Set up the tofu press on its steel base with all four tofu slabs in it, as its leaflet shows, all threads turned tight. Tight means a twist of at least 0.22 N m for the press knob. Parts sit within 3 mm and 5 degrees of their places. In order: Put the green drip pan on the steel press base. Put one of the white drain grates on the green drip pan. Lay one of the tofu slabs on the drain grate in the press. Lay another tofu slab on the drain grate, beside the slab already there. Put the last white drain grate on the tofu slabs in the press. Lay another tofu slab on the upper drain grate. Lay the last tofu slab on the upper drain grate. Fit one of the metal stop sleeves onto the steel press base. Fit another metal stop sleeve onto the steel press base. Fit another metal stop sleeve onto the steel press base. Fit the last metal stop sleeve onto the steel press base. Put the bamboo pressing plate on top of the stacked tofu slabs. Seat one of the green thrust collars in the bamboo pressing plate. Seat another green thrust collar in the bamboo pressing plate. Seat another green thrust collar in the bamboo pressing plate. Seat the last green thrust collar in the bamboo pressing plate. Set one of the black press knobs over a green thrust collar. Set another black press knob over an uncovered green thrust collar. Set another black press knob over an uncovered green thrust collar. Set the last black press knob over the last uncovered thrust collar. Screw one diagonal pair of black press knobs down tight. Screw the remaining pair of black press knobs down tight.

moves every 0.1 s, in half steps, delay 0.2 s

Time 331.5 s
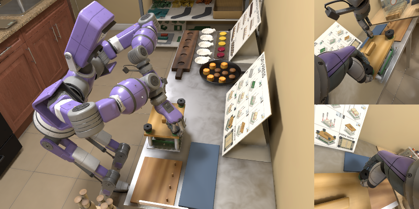C540 R499697447501600499575499434034t515521624i524569626m506571626r490540566e430640408 L480697497500600499428501569033t515478625i524430626m506429625r490460566e476646589

R500500500502504501500t501514497i499494498m500495498r500500497 L500500500502502501500t500492498i499505498m500503498r500500499
R500500500500506500500t501518496i499492498m500493497 L500500500502504501500t501485496i499508497m500506497r500500497
R500500500500508500500r500500497 L500500500500508500500t501483495i499509497m500507497
R500500500500514500500t501519496i499490498m500492498r500500497 L500500500498514499500t501482496i499510498m500508498r500500497
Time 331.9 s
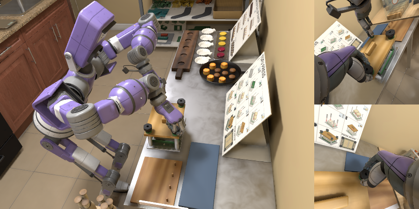C540 R499697447500600500574500433030t515523624i524568625m506568625r490540564e430640408 L480697497500600500428500570030t515476624i524431625m506431625r490459565e476646589

R501500498500528500500r500500497 L500500500500528500500r500500497
R501500498500560500500r500500497 L500500500500556500500t501482496i498511498
R501500498500590500500t503518495r500501497 L500500500500580500500r500499497
R502500501499600502500t503516496i498493498m499494498r500501497 L500500500500594500500t501484495i498510497r500499497
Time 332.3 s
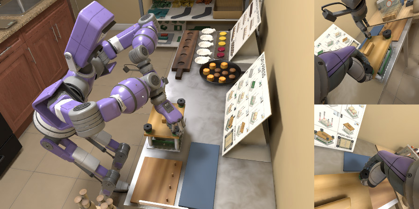C540 R499697447500600500563500422028t514523624i524566625m507567625r490540560e434639412 L480697497500600500440500580028t515475624i524432625m506431625r490459561e475649593

R500502500499598502500t503514497i499495498m499496498e552488572 L500500500500598500500t501486497i499509498m499507498
R501502498498600499500t504512497r500501498e543484572 L500500500500600500500t501487497i499508498m500506498r500499497
R501500498498600499500i499495499e536482572 L500500500500602500500
R501500498500590500500t505515497i499494499m500495499r500501499 L500500500500592500500r500499498
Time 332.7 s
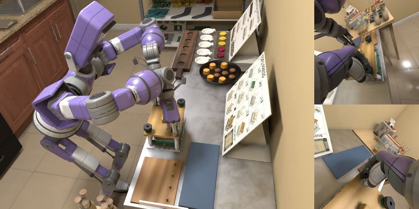C540 R499697447500600500498500400029t513523624i524566625m506567625r490541557e445637427 L480697497500600500502500600029t515476624i524432626m506432625r490458558e477658593

R501500498500578500500t505518496i498492498m500494498r500501499 L498500499498580499500t500487497
R501500498500570500500t507519496m500493498e521516528 L498500499500572500500t498487497e520512448
R501500498500570500500t508518496e517506533 L498500499500570500500m500504499
R501500498500566500500t509517496i499493498e513500533 L498500499501568498500
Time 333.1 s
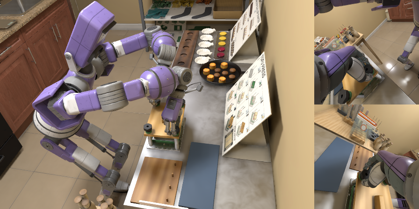C540 R499697447500600500440500420028t511524624i524566625m506567625r490543556e451638435 L480697497500600499560500580028t518476625i523432626m506432625r490457556e482663583

R500500500500564500500t510516496e512500530 L498500499501566498500t494487497
R500500500501544498500t511515497 L501500498500544500500
R500500500501518498500t510511498i498495499m500494498 L501500496500518500500t494491498i500504499
R500500500500506500500t504504499i499498499m500497499 Lt496497500i500501500m500501500
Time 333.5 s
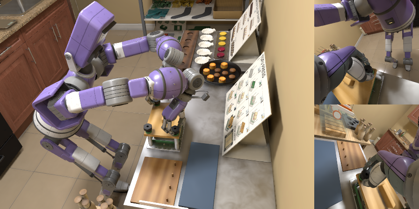C540 R499697447500600499411500455027t510524624i525566625m506568625r490543555e453638441 L480697497500600500590500544027t521475625i523433625m506432625r490457556e484664572

R500500500500506500500t500499500i500501500m499500500 L501500496501504498500t499501500i500499500m500499500
R500500500500506500500t500499500i500501500m500501500 L501500496501504498500t498502500i500498500m500498500
R500500500500500500500t500498500i500501500m500502500 L501502498501500498500t498502500i500498500m500498500
R500500500500466500500t501498500i500502500m500502500 L502502501501464498500t498502500i500497500m500497500
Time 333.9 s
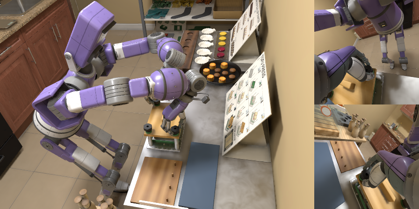C540 R499697447500600499408500460030t509523624i525567625m506569625r490543555e453639441 L480697497499600500592501539029t523476625i524432625m506431625r490457556e484664571

R500500500500424500500t501495500i500506500m500505500r500500501 L502502501500420500500t498504500i500494500m500495500r500500501e484494573
R500498500500398500500t503496500i499507500m500505500r500499505 L499500502500394500500t496506500i500494500m500495500r500501505
R499498502500398500500t504497501r500497506 L499498502498396499500t496504500r501503506
R500496500500430500500r500497507 L501496498498430499500t496501500r500502507e478476556
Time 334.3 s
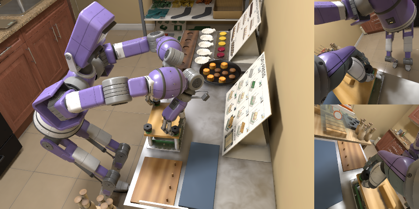C540 R499697447500600500427500431038t510519624i525572625m506573625r490543556e450635439 L480698497500600500573500569037t520480625i524427625m506427625r490457556e482663582

R500500500500472500500t503500500r500499505 L499498497497470501500r500501505
Rr500500504 Lr500500504
Lt499500500
R500500500500500500500
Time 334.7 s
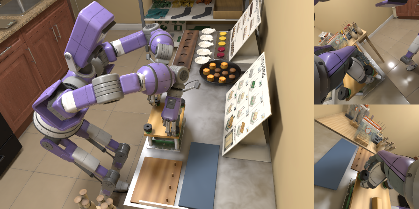C540 R499697447500600500461500408043t514517624i524575625m506575625r490540564e447631435 L480697497500600500539500592042t516482625i524425625m506425625r490460564e479660589

hold
hold
L502500501
L502500501500508500500
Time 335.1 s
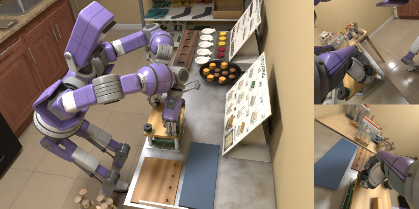C540 R499697447500600500461500408043t515518624i524575625m506575625r490540566e447631435 L480697497500600500539500592042t515482625i524425625m506425625r490460566e479660589

L500500500500522500500
L498500499500526500500t500494500i500505500m500505500
L500502500500520500500
Lt500494500i500505500m500505500
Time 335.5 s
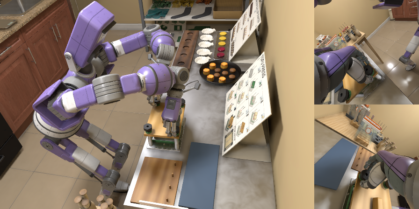C540 R500697447500600500461500408043t515518624i524575625m506575625r490540566e447631435 L480697497500600499550500587040t515481625i524426625m506426625r490460566e480661587

Lt499499499i500505500m500505500
Lt500496499i500501500m500501500
L500500500500502500500t500489497i499504499m500503498r500500498
L500500500500504500500t501481495i499506498m500506497r500500497
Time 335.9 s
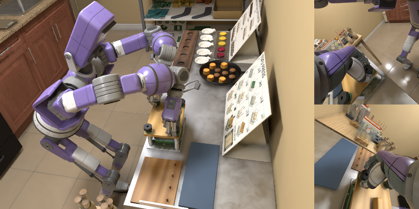C540 R499697447500600500461500408043t515518624i524575625m506575625r490540566e447631435 L480697497500600499553501585032t515478625i524431626m506431626r490460566e480662586

L500498500500506500500t501481495i499508498m500507497
L499498497500510500500i499508498m500508498r500500497
L499498497500516500500r500500497
L499498497500518500500i499508498
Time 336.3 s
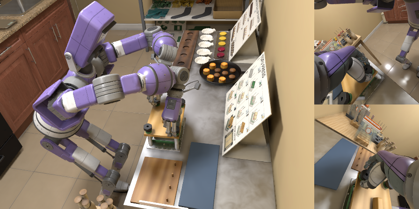C540 R500697447500600500461500408043t515518624i524575625m506575625r490540566e447631435 L480697497500600500557500582029t516475624i524431625m506432625r490460562e481662585

Lt500482495r500500497
L498498499500512500500
L498498499500524500500
L498498499500538500500t498482495r500499498e510502469
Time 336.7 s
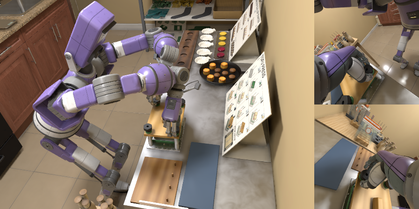C540 R500697447500600500461500408043t515518624i524575625m506575625r490540566e447631435 L480697497500600499564500577028t518475624i523432625m506432625r490460559e482663583

L498498499500544500500
L497498501503544499500t495482495
L497498501503546499500t493482495m501505498r500499499
L497498501500538500500e505498465
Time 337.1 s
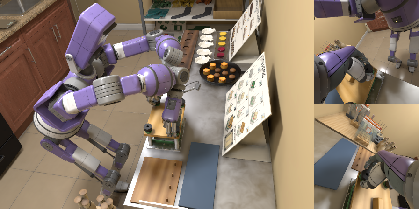C540 R500697447500600500461500408043t515518624i524575625m506575625r490540566e446632435 L480697497500600500583500556027t521475624i523432625m505433625r490459557e484664576

Re503498497 L497498501500522500500t491483495r500499499
L497498501500510500500t495491498i500505499m501503499
Lt499499500i500501500m500501500r500501500
L497498501500506500500t500501500i500499500m500499500r500501501
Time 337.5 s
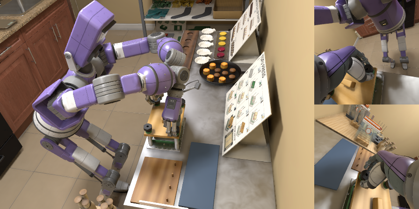C540 R500697447500600500461500408043t515517624i524575625m506575625r490540566e447632435 L480697497500600499591500542027t521475624i523431625m505433625r490458556e484664572

L497500501500508500500t499501500i500498500m500498500
L499500502500486500500t499501500i500497500m500498500
L500500500502442501500t499502500i500497500m500497500e489488551
L500500500502406501500t497505500i500496500m500494500r500501503
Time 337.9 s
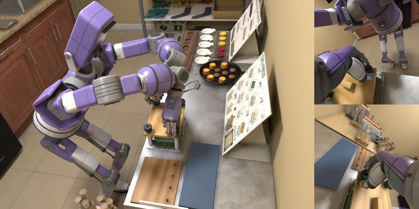C540 R500697447500600500461500408043t515517624i524575625m506575625r490540566e447632435 L480697497500600499591500542032t522477624i523429625m505431625r490459557e484665572

L499500502500394500500t495505500i500496500m501495500r500501505
L499502502498410499500t495503500m501496500r500501506e474482572
L500498500498450499500r500500506
hold
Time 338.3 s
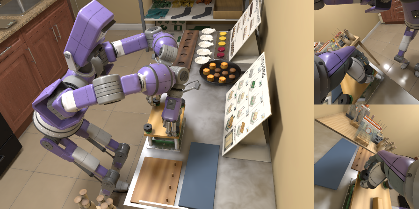C540 R500697448500600500461500408043t515517624i524575625m506575625r490540566e447632435 L480697497500600501546499589042t517482624i523425625m506425625r490460562e480661588

Lt499500500
Lr500500501
hold
hold
R491478501500494500500 L500478500t500505500i500495500m501495500
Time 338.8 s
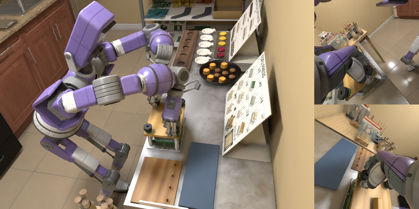C540 R500697447500600500461500408043t515517624i524575625m506575625r490540566e447632435 L480697497500600500539500592043t515482624i523424625m506424625r490460566e479660589

R480458503500484500500 L503454503500498500500t500511500i500489500m501489500
R460460508500464500500 L518440514500490500500t500512500i500487500m500487500
R442476512500448500500 L539442528500480500500t500509500
R434490515499442502500e446484445 L557458541500472500500m500496500e481480531
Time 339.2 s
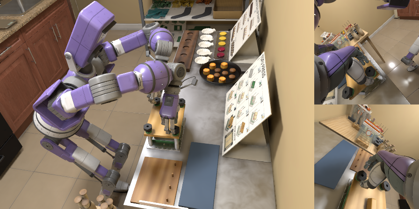C540 R495691448500600500474500404043t515517624i524575625m506575625r490540566e442627432 L481689498500600500537500593062t515491625i523414625m506414625r490460566e478657589

R434496515499442502500e450500440 L567476548500468500500e479486537
R435502513499440502500e452506441 L574484552500464500500e480494535
R435504513500440500500e456518438 L574484552500464500500e481496531
R440502511502448501500e459522445 L568486550500466500500
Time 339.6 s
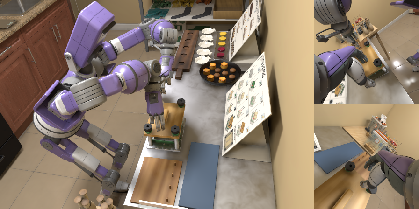C540 R481690451500600499517499401043t515517624i524575625m506575625r490540566e431626420 L495683507500600500515500599070t515496625i523411625m506411625r490460566e474654596

R449502510501456503500e466522455 L567486548500468500500
R470502506499474502500e482516474 L552488537500474500500
L537492525501482498500
L522498515503490499500
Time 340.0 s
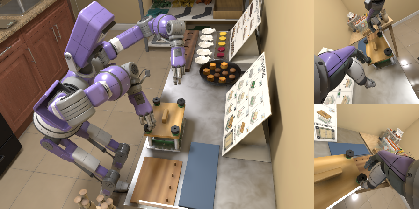C540 R471690453501600499546499411043t515517624i524575625m506575625r490540566e424630411 L508680517500600499492501600070t515496625i523411625m506411625r490460566e472654601

hold
hold
hold
hold
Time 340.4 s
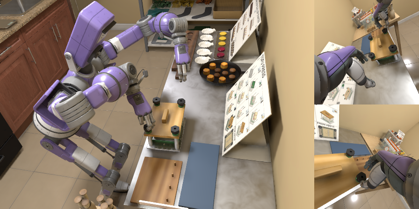C540 R471690453500600499546499411043t515517624i524575625m506575625r490540566e424630411 L511679519500600500488500599070t515496625i523411625m506411625r490460566e471653601

hold
R501500503
hold
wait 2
R500512500
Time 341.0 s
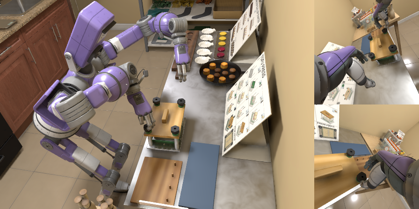C540 R471690453500600499546499411043t515517624i524575625m506575625r490540566e425630411 L510679519500600500488500599070t515496625i523411625m506411625r490460566e471653601

R500526500
R500534500
R500530500t500502500i500498500m500497500
R500518500t500508500i500492500m500491500
R500506500500502500500t500502500i500498500m500499499
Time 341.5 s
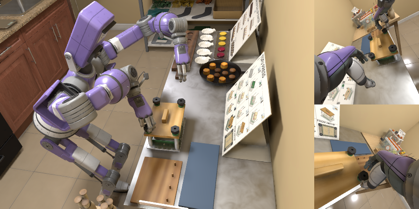C540 R471695453500600499546499411043t515518624i524575625m506575625r490540566e427632411 L510679519500600500488500599070t515496625i523411625m506411625r490460566e471653601

Rt500507500i499497500m500497499r500500499
Rt501515497i499495499m500495498r500500497
Rt502524494i499489498m500489497
R501500498500502500500t502524493i499491498r500500497
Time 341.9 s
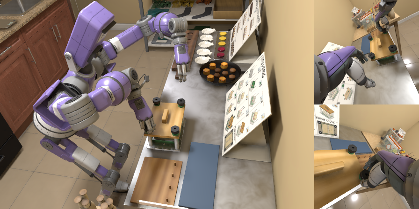C540 R471697454500600499545499411033t515522624i524570625m506570625r490540565e427633411 L510679519500600500488500599070t515496625i523411625m506411625r490460566e471653601

Rt502525492i499489497m499488496r500500497
R501500498500506500500
R501500498500514500500r500500497
R501500498500518500500
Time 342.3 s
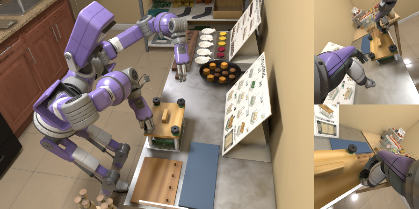C540 R471697454500600499545499410028t515525624i524567625m506568624r490540561e428633411 L510679519500600500488500599070t515496625i523411625m506411625r490460566e471653601

R501500498500514500500r500501497
R499500497500510500500
R499500497500522500500
R499500497500538500500t505525492m500488496r500501499e517492522
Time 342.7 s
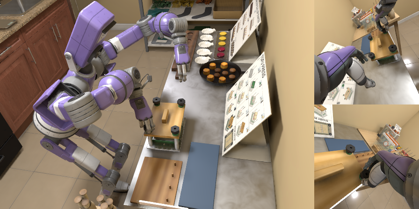C540 R471697454500600500536499407028t513525624i524567625m506568624r490541558e429632413 L511679519500600500488500599070t515496625i523411625m506411625r490460566e471653601

R499500497500548500500
R499500497500550500500t508525493r500501499
R499500497500550500500
R499500497500546500500t512524493i497492498r500501499
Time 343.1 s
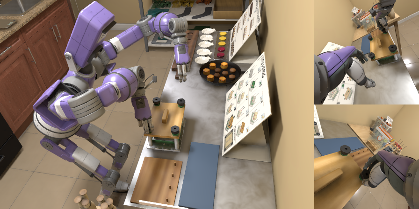C540 R471697454501600500510500401027t509525623i525566624m506568625r490542556e433631417 L511679519500600500488500599070t515496625i523411625m506411625r490460566e471653601

R499500497499532502500
Rt511518496i498495499m499491497
R496500499500506500500t504506499i500498499m500497499
R496500499500506500500t500499500i501500500m500501500r500499501
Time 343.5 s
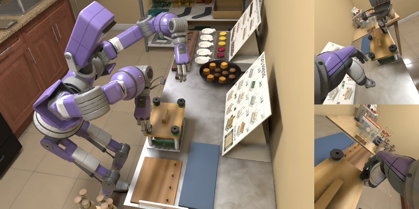C540 R472697454500600500485500401027t508525623i524565625m507569625r490543555e436632419 L511679519500600500488500599070t515496625i523411625m506411625r490460566e471653601

R498500499500508500500t500499500i500501500
Rt500499500i499502500m500502500
R500500500500494500500t501499500i499503500m500503500e496494500
R500500500500484500500t502494500i500506500m500506500r500500501
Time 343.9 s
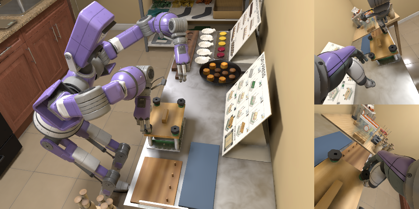C540 R471697453500600499482499402030t507523624i525567625m507570625r490542556e436632420 L510679519500600500488500599070t515496625i523411625m506411625r490460566e471653601

R498500499500486500500t505493500i500507500r500499505
R500500500t505496500i499505500r500498506
Rt505499500r500498506
Rt503501501i499501501r500500505
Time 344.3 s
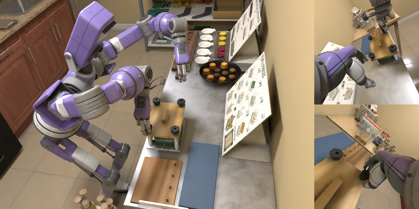C540 R471697453500600499489499401042t511517624i525574625m507575625r490541559e435631419 L510679519500600500488500599070t515496625i523411625m506411625r490460566e471654601

hold
hold
R500476500t501494500i500506500m500506500r500500501
R501454496500498500500t501489500i500512500m500512501
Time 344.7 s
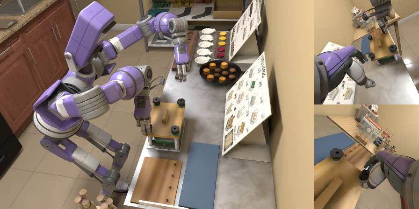C540 R471697453500600499489499401043t514517624i524576626m507576625r490540565e435631419 L510679519500600500488500599070t515496625i523411625m506411625r490460566e471654601

R510440480500490500500t500488500i500512500m500512501
R520442459500482500500m500508500
R533456438500474500500e458498464
R538476429500468500500
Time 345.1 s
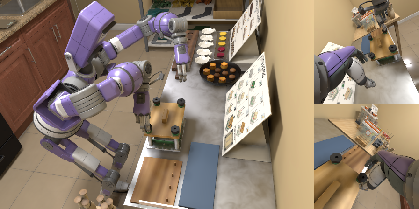C540 R473687451500600499494499400066t515507625i524587626m507588626r490540566e430628416 L510679519500600500488500599070t515496625i523411625m506411625r490460566e471654601

R540484425498464499500
R541484422498464499500
R540486425501466498500
R536486428501466498500
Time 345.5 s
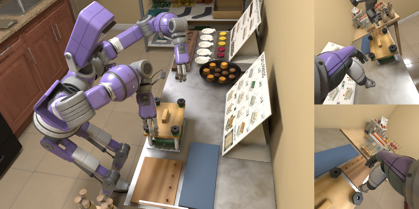C540 R480682436500600499517500401070t515504625i524589626m507590625r490540566e422632408 L510679519500600500488500599070t515496625i523411625m506411625r490460566e471654601

R529490443498472499500
R522492459498480499500e486524480
R512496479e494518487
R505500491e498512493 L500500500
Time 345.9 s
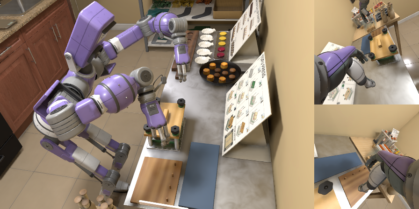C540 R487679423499600500538500407070t515504625i524589626m507590625r490540566e416636402 L510679519500600500488500599070t515496625i523411625m506411625r490460566e471654601

hold
hold
hold
hold
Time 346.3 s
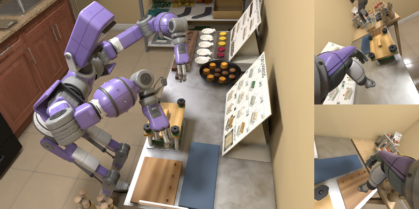C540 R488679421500600500540500409070t515504625i524589626m507590625r490540566e416638401 L510679519500600500488500599070t515496625i523411625m506411625r490460566e471654601

hold
hold
hold
hold
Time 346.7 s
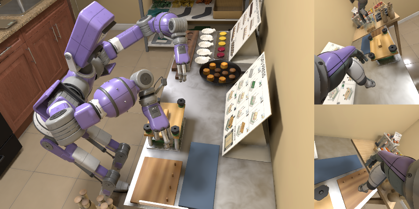C540 R488679421500600499540499408070t515504625i524589626m507590625r490540566e416638401 L510679519500600500488500599070t515496625i523411625m506411625r490460566e471653601

hold
hold
hold
hold
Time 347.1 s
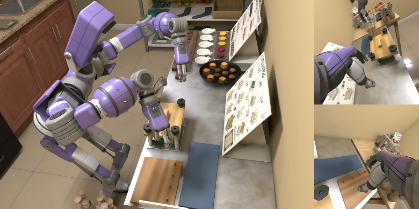C540 R488679421500600499540499408070t515504625i524589626m507590625r490540566e416638401 L510679519500600500488500599070t515496625i523411625m506411625r490460566e471653601

done
